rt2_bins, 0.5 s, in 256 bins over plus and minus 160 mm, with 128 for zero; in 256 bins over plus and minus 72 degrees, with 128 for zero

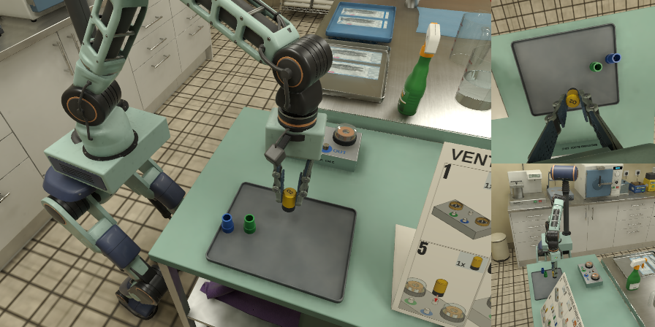R 564 -31 945, 0 -1 -100, -98 -20 0, 26. Base. Camera 691 -461 1452, -34 64 -69, 90 44 -3

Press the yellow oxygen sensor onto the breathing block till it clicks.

0 122 225 147 128 128 165 255 128 128 128
